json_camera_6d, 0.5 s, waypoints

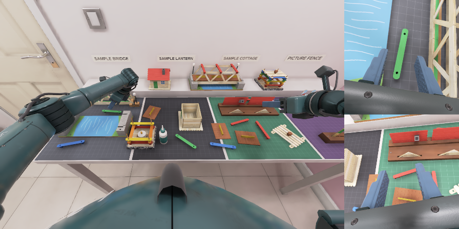R 375 -43 468, -16 -9 98, 98 -14 14, 44. L -315 -58 664, -63 49 60, 8 -73 68, 44. Base. Head 0 46. Camera 513, 0 -69 -72
{"right": {"position": [0.375, -0.043, 0.468], "rotation": [-0.128, -0.985, -0.115, 0.979, -0.144, 0.142], "gripper": 0.044}, "left": {"position": [-0.315, -0.058, 0.664], "rotation": [-0.769, -0.482, -0.420, 0.083, -0.727, 0.682], "gripper": 0.044}, "base": [0.000, 0.000, 0.000], "head": [0.000, 0.803]}

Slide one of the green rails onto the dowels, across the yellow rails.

{"right": {"position": [0.374, -0.043, 0.469], "rotation": [-0.130, -0.985, -0.115, 0.979, -0.145, 0.141], "gripper": 0.044}, "left": {"position": [-0.330, -0.052, 0.673], "rotation": [-0.769, -0.483, -0.419, 0.085, -0.726, 0.682], "gripper": 0.024}, "base": [0.000, 0.000, 0.000], "head": [0.000, 0.803]}
